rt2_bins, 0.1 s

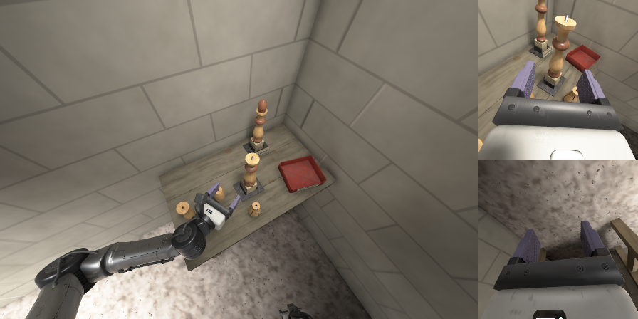R -11 -235 442, 0 0 -100, -8 100 0, 71. L 418 24 976, 79 -59 -18, -60 -80 0, 73. Base. Head -4 58. Camera 229 -6 1493, 53 -4 -85, -7 -100 0

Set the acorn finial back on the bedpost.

0 128 128 128 128 128 128 63 128 128 128 128 128 128 56 122 142 126 128 128
